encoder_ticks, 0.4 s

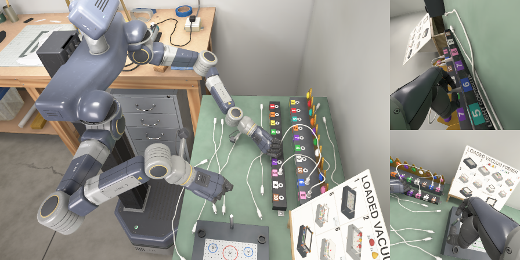R joints 91 87 -69 110 87 -72 34, 441 -350 259, 5 26 -96, 99 -17 0, 17, tips 17 25 106, 17 70 108, 7 43 74, -10 40 66, -21 39 60. L joints 17 61 -99 66 -20 -25 25, 673 -26 47, 88 16 -45, -21 97 -7, 0, tips 15 -35 106, 19 -56 108, 6 -45 63, -10 -43 56, -22 -42 51. Torso joints 555. Base. Camera 533 -790 1032, -18 64 -74, 98 15 -11
3080,3034,1261,3299,3042,1234,2436,17,17,25,106,17,70,108,7,43,74,-10,40,66,-21,39,60,2236,2744,925,2803,1826,1759,2327,0,15,-35,106,19,-56,108,6,-45,63,-10,-43,56,-22,-42,51,555,0,0,2048

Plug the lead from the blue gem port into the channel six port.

3075,3035,1260,3294,3041,1235,2437,17,17,24,107,17,70,107,7,44,73,-10,40,66,-21,39,60,2235,2738,926,2794,1823,1765,2328,0,20,-54,95,22,-37,95,6,-45,63,-10,-43,56,-21,-42,51,554,0,0,2048
